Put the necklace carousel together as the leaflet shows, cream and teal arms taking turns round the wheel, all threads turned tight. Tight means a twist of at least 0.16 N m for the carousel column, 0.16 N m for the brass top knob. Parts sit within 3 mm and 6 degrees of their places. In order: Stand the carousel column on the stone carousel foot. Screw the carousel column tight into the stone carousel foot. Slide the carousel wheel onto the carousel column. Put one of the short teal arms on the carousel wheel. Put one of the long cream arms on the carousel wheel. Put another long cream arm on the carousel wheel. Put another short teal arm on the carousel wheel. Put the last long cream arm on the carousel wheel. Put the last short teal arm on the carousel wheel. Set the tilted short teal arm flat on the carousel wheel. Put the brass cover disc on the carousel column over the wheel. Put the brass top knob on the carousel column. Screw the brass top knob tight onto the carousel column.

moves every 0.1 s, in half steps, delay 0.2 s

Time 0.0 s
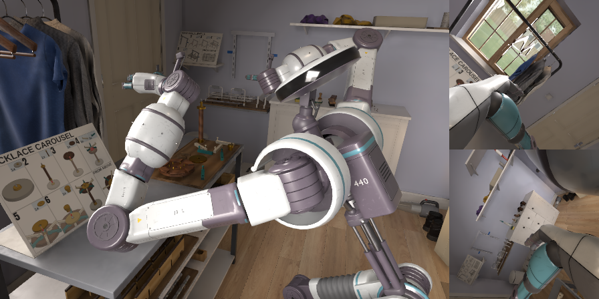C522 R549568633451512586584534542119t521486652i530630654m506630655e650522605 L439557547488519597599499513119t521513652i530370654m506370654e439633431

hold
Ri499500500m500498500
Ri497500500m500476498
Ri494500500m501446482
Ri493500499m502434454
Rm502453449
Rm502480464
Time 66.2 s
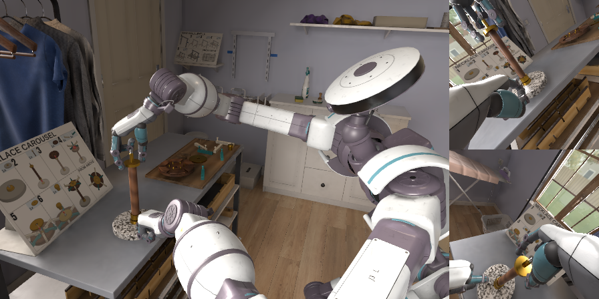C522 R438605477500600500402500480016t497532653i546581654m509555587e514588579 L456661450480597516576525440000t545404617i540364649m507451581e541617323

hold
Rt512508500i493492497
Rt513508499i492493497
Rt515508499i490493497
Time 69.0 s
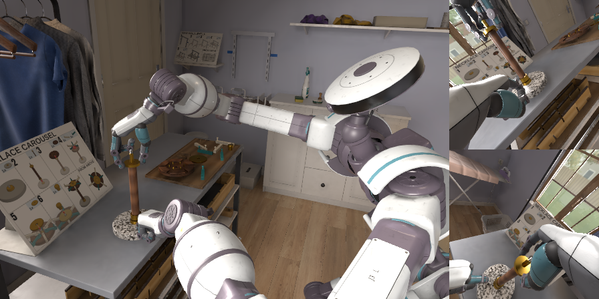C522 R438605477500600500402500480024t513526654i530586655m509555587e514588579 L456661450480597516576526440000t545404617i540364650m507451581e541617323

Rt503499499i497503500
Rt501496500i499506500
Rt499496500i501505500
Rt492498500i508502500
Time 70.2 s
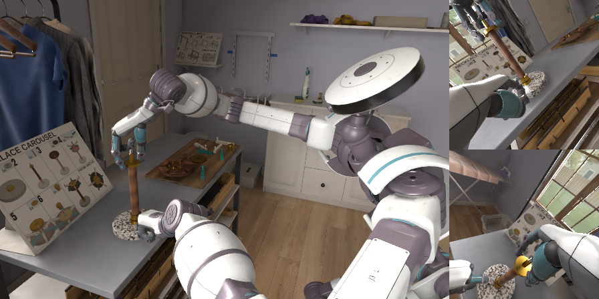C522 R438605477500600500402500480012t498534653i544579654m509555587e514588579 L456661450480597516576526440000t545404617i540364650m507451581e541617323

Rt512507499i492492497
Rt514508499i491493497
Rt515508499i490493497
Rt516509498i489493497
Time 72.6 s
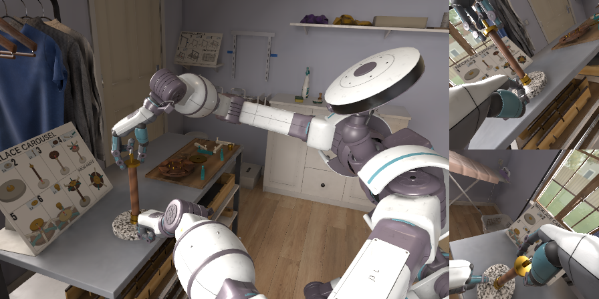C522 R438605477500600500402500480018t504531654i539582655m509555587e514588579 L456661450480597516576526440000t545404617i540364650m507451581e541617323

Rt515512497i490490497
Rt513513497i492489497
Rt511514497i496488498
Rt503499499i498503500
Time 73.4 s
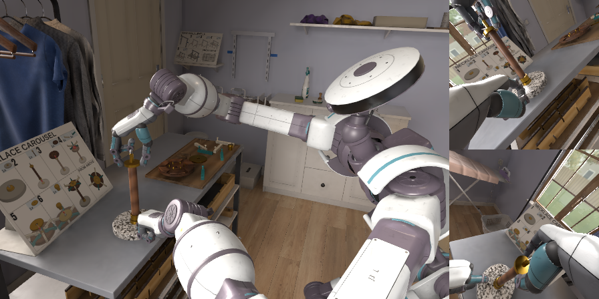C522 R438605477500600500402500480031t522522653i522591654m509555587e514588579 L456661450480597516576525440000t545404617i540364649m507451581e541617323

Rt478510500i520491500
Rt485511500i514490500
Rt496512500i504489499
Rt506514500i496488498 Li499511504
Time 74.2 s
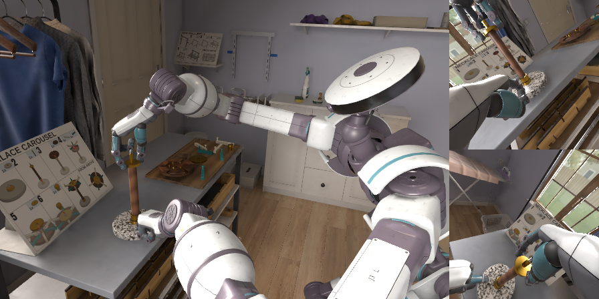C522 R438605477500600500402500480012t499535653i544579655m509555587e514588579 L456661450480597516576525440000t545404617i540364650m507451581e541617323

Rt514507499i491493497
Rt515508499i490493497
Rt517509498i490492497
Rt516511497i490491497
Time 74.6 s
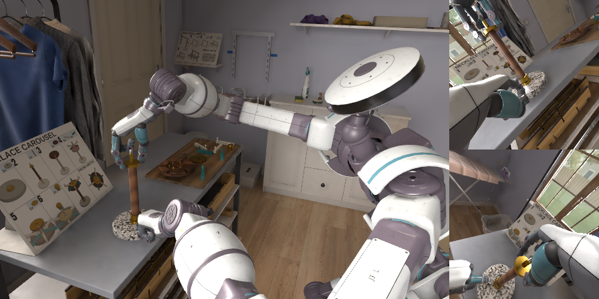C522 R438605477500600500402500480019t505530653i538583655m509555587e514588579 L456661450480597516576526440000t545404617i540364650m507451581e541617323

Rt515513497i492489497
Rt512514497i495489497
Rt504500499i496502500
Rt502497499i499505500
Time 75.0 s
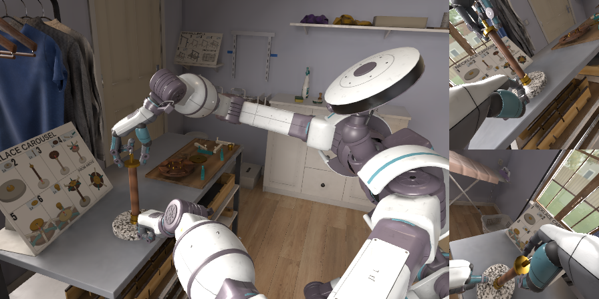C522 R438605477499600500402500480026t519525654i524587654m509555587e514588580 L456661450480597516576526440000t545404617i540364650m507451581e541617323

Rt500496500i501505501
R498502498t494498500i507503500
Rt484502500i515498500
Rt478508500i520493500
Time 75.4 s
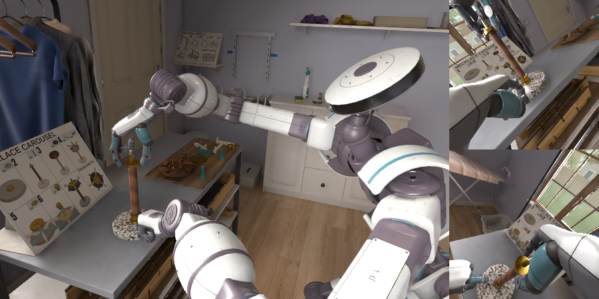C522 R438605477500600500402500480032t521522653i523592655m509555587e514588579 L456661450480597516576526440000t545404617i540364650m507451581e541617323

Rt481510500i517490500 Li500511504
Rt492511500i508490499
Rt503513500i498488498
Rt509514500i493487498
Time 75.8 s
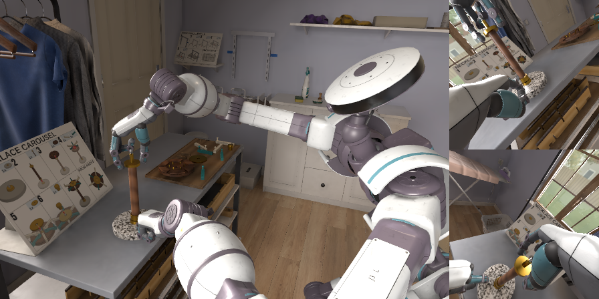C522 R438605477500600500402500480021t497529653i546584655m509555587e514588579 L456661450480597516576526440000t545404617i540364650m507451581e541617323

Rt511509500i493490498
Rt512508500i494491498
Rt512508500i493492497
Rt513508499i492493497 Li500511503
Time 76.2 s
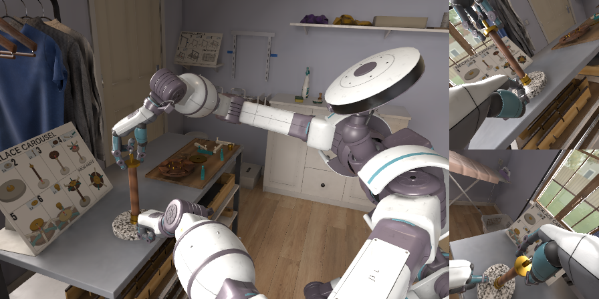C522 R438605477500600500402500480013t500534653i543579655m509555587e514588579 L456661450480597516576526440000t545404617i540364650m507451581e541617323

Rt514508499i490493497
Rt516509498i489492497
Rt517510498i490491497
Rt515512497i491490497
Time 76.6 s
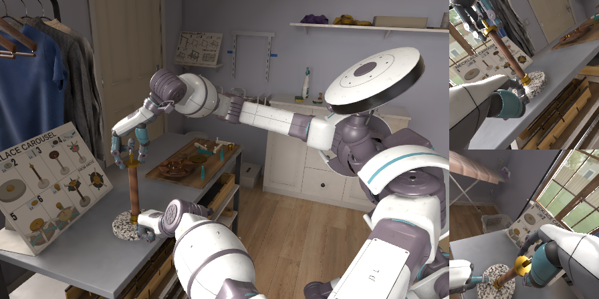C522 R438605477500600500402500480021t507529653i536584655m509555587e514588579 L456661450480597516576526440000t545404617i540364649m507451581e541617323

Rt513513497i494489497
Rt505500499i495501500
Rt503498499i498504500
Rt501496500i499505500 Li499510504
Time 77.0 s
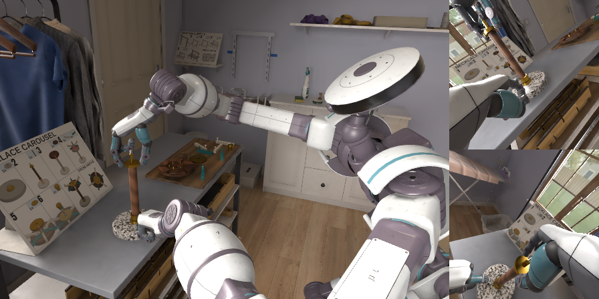C522 R438605477500600500402500480026t520525653i523588654m509555587e514588580 L456661450480597516576526440000t545404617i540364649m507451581e541617323

Rt497497500i503504500
Rt488500500i512500500
Rt480506500i519495500
Rt479510500i520490500
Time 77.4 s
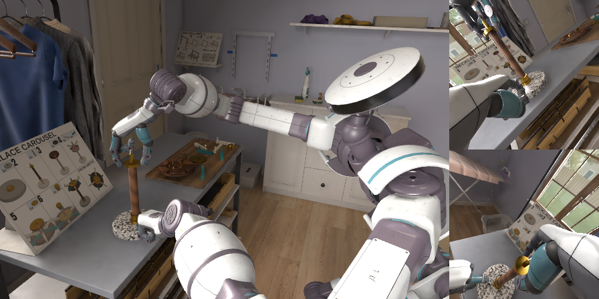C522 R438605477500600500402500480032t519521653i524593655m509555587e514588579 L456661450480597516576526440000t545404617i540364650m507451581e541617323

Rt487511500i512490500
Rt498512500i502489499
Rt507514500i494487498 Li500510503
Rt510513499i493487497
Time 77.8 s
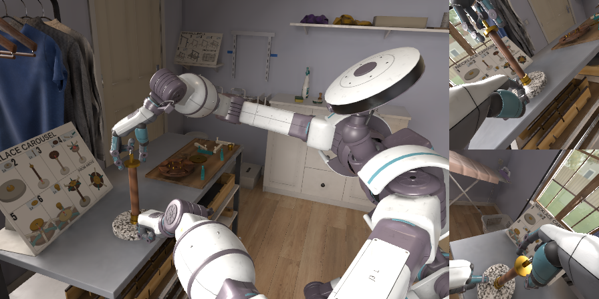C522 R438605477500600500402500480017t497531653i546583655m509555587e514588579 L456661450480597516576526440000t545404617i540364650m507451581e541617323

Rt512508500i494491498
Rt512507500i493492497
Rt514507500i492493497
Rt514508499i490493497 Li500510503
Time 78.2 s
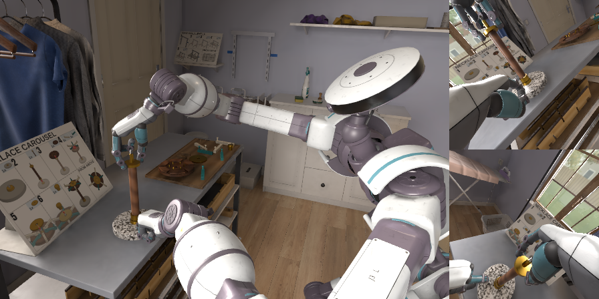C522 R438605477500600500402500480013t500534653i543579655m509555587e514588579 L456661450480597516576526440000t545404617i540364650m507451581e541617323

Rt516508498i490493497
Rt516510498i490492497
Rt516511497i491490497
Rt514513498i492489498
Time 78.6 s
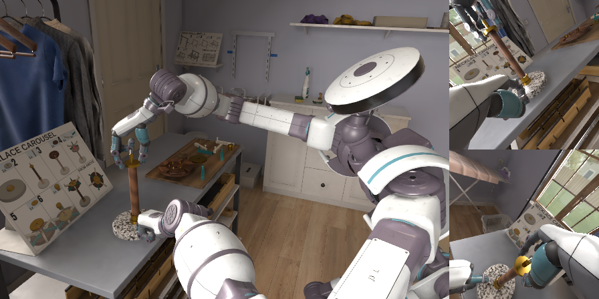C522 R438605477500600500402500480022t509528653i534585655m509555587e514588579 L456661450480597516576526440000t545404617i540364649m507451581e541617323

Rt511514497
Rt504499500i497502500
Rt501496500i499505500
Rt499496500i501505500
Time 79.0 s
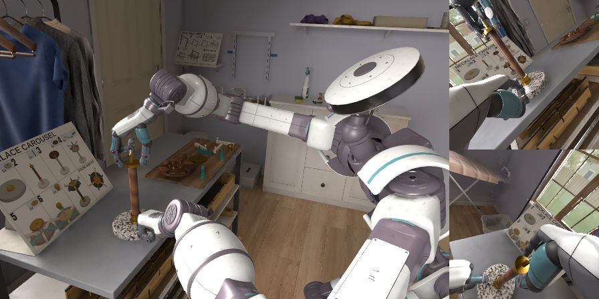C522 R438605477499600500402500480026t521525654i523588655m509555587e514588580 L456661450480597516576526440000t545404617i540364649m507451581e541617323

Rt492498500i508502500
Rt483503500i516497500
Rt478509500i520492500
Rt483511500i516490500
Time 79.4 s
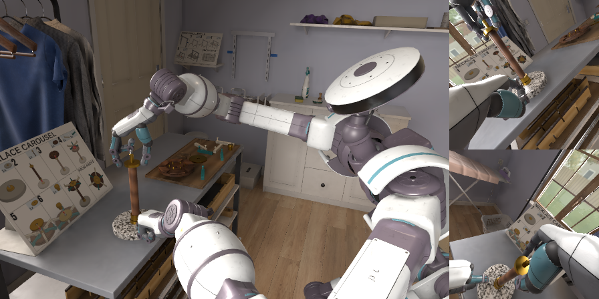C522 R438605477500600500402500480032t516521654i528592655m509555587e514588579 L456661450480597516576525440000t545404617i540364649m507451581e541617323

Rt494512499i506490499 Li499511504
Rt504513499i497488498
Rt510514499i493487497
Rt512509501i494490498
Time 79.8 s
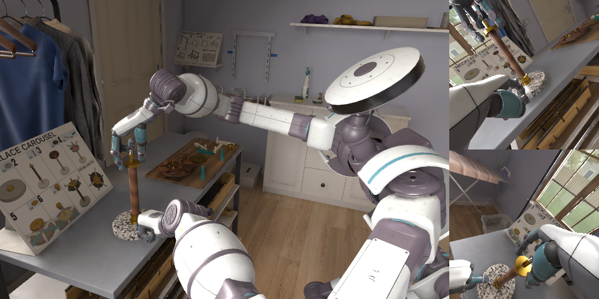C522 R438605477500600500402500480014t497533653i545581654m509555587e514588579 L456661450480597516576525440000t545404617i540364649m507451581e541617323

Rt512508501i494491498
Rt512507500i492492498
Rt514507499i491493497
Rt516508499i490493497
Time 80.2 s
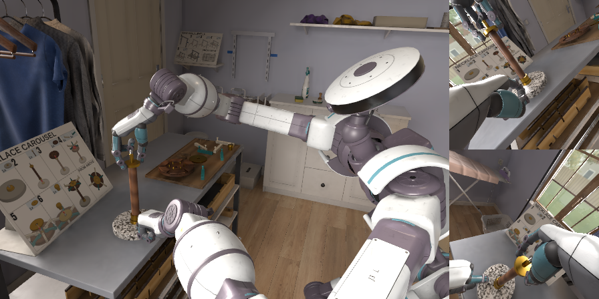C522 R438605477500600500402500480014t501533654i543580655m509555587e514588579 L456661450480597516576526440000t545404617i540364650m507451581e541617323

Rt516509498i490492497
Rt516511497i490491497
Rt515512497i491490497
R498502498t513514497i494489497
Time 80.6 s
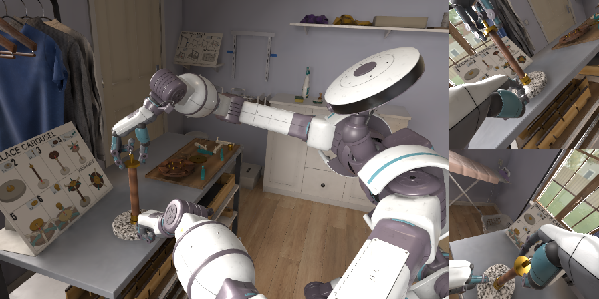C522 R438605477500600500402500480023t511527654i532586655m509555587e514588579 L456661450480597516576526440000t545404617i540364650m507451581e541617323

Rt505500500i495502500
Rt502497499i498504500
Rt501496499i500505500
Rt496497500i505503500 Li500510504
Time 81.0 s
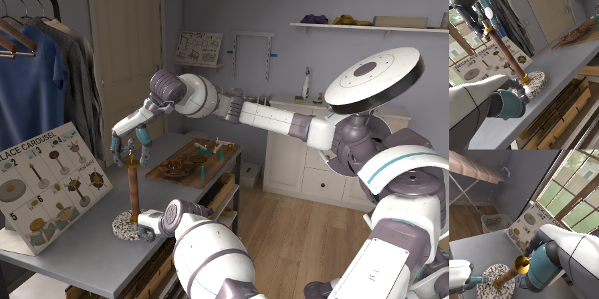C522 R438605477499600500402500480028t521524653i522589655m509555587e514588579 L456661450480597516576526440000t545404617i540364650m507451581e541617323

Rt486501500i513499500
Rt479507500i520494500
Rt480511500i519490500 Li500510503
Rt489511500i510490500 Li500509503
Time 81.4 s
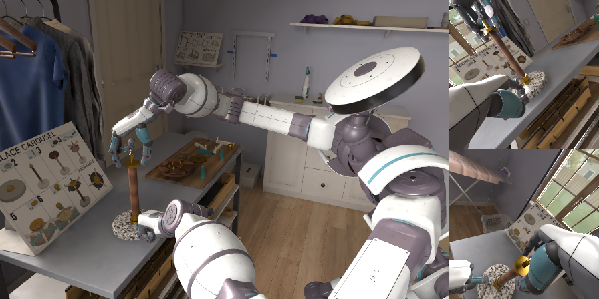C522 R438605477500600500402500480031t512522653i532591655m509555587e514588579 L456661450480597516576526440000t545404617i540364650m507451581e541617323

Rt501512500i500489499
Rt509514500i494487498 Li500510503
Rt510513499i493488497
Rt512508501i494491498
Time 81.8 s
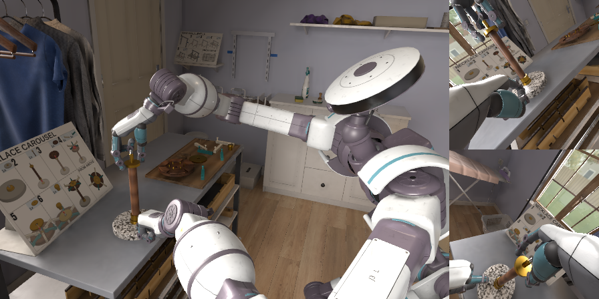C522 R438605477500600500402500480013t498534653i545579654m509555587e514588579 L456661450480597516576526440000t545404617i540364650m507451581e541617323

Rt512507500i493492497
Rt514507500i492493497
Rt515508499i490493497
Rt516508498i490493497
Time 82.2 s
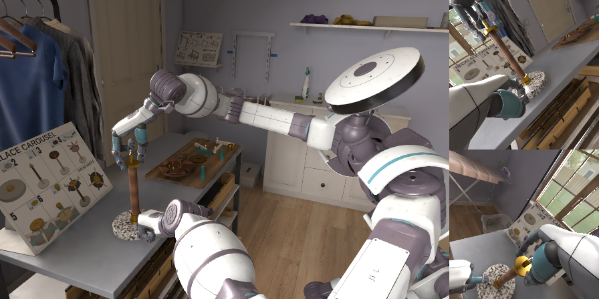C522 R438605477500600500402500480015t501532653i542580655m509555587e514588579 L456661450480597516576526440000t545404617i540364650m507451581e541617323

Rt517510498i490492497
Rt516512497i491490497
Rt514513497i492489497
Rt511514497
